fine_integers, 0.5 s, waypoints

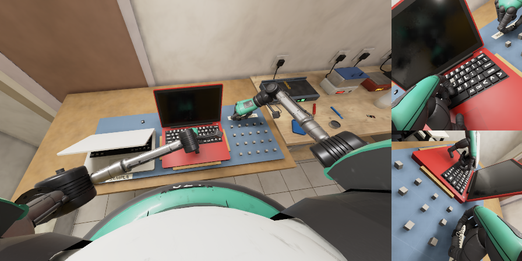R 484 -291 876, 13 0 -99, -1 100 0, 5, tips 18 32 107, 18 59 108, 6 44 65, -10 40 58, -21 40 53. L 355 -43 885, -11 -12 -99, -99 -5 12, 27, tips 16 -17 107, 17 -75 106, 6 -43 74, -10 -40 66, -22 -39 59. Base. Head -7 58. Camera 71 -8 1466, 53 -6 -85, -11 -99 0
48436,-29126,87595,-199,30140,-39,474,1815,3208,10668,1831,5938,10847,645,4425,6517,-997,4029,5844,-2141,4031,5309,35503,-4302,88541,21595,-20482,77,2664,1624,-1744,10654,1654,-7468,10585,598,-4349,7384,-960,-4022,6595,-2162,-3921,5905,0,0,0,-1138,10043

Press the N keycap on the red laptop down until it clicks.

44596,-24839,90577,-200,30149,-21,0,1796,3486,10453,1925,5454,10592,646,4445,6478,-997,4229,5744,-2104,4049,5295,35339,-4234,87277,21572,-20477,1,2848,1627,-1720,10699,1528,-7863,10942,600,-4350,7362,-959,-4008,6540,-2120,-3934,5834,18,1,0,-1125,10035
